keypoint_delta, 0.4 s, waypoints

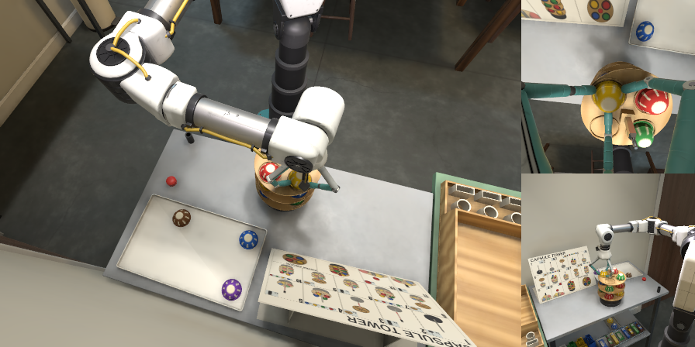R 93 703 295, 0 100 0, -77 0 64, 49, tips 0 -29 169, 28 16 170, -27 16 170. Base. Camera 879, -1 91 41, 100 1 0

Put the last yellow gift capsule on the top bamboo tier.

R500476498504500498497500503t500500502i501500503m499500503 B500500500
